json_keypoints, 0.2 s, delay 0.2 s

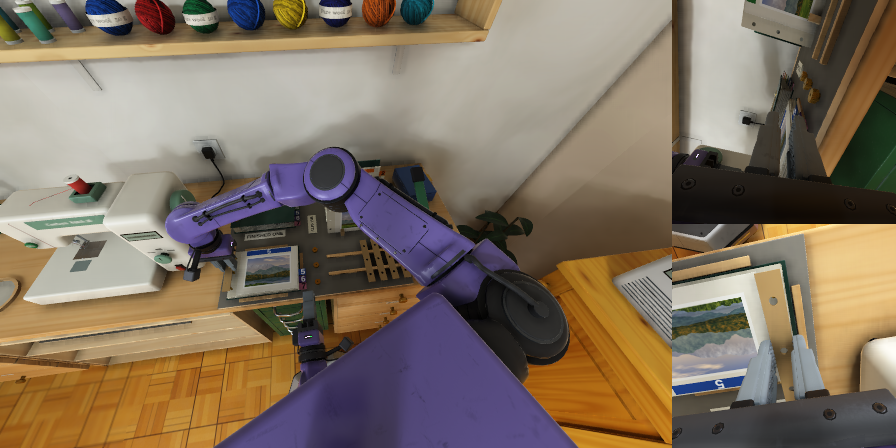R 520 79 830, 0 0 -100, 40 92 0, 20. L 324 -80 805, 92 -40 0, -3 -9 -100, 14. Base. Head -31 54. Camera 113 -38 1424, 50 -31 -81, -52 -85 0
{"right": {"points": [520.2, 79.3, 950.4, 511.7, 61.0, 830.5, 527.8, 97.6, 830.4]}, "left": {"points": [214.5, -31.9, 804.8, 323.9, -81.2, 788.4, 325.0, -78.3, 821.9]}, "base": [0.0, 0.0, 0.000], "head": [-0.546, 0.939]}

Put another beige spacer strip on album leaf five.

{"right": {"points": [519.9, 79.6, 934.2, 513.3, 65.2, 814.2, 526.1, 94.2, 814.2]}, "left": {"points": [214.5, -31.6, 804.7, 323.9, -81.1, 788.5, 325.0, -78.2, 822.0]}}
